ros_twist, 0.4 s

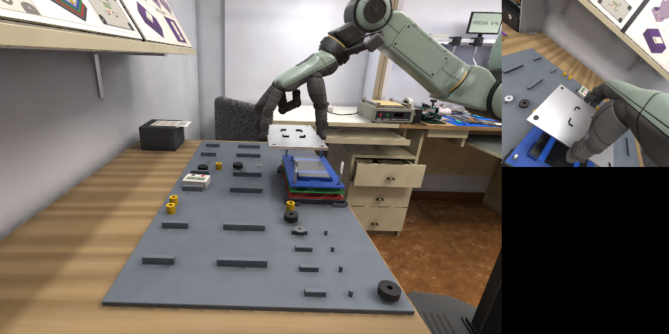R 572 111 138, 1 0 -100, 99 14 1, 102, tips 20 -4 149, 31 117 150, 8 118 150, -14 52 67. Base. Camera 569 716 281, 14 -92 -36, -99 -16 3

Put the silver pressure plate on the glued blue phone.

twist: {linear: {x: -0.088, y: -0.036, z: -0.027}, angular: {x: 0.00, y: 0.00, z: 0.00}}
gripper: {position: 0.087}
thumb: {thumb_x: 0.000, thumb_y: 0.000, thumb_z: 0.000}
index: {index_x: 0.000, index_y: 0.000, index_z: 0.000}
middle: {middle_x: 0.000, middle_y: 0.000, middle_z: 0.000}
ring: {ring_x: 0.000, ring_y: 0.000, ring_z: 0.000}
cmd_vel: {linear: {x: 0.000, y: 0.000}, angular: {z: 0.000}}
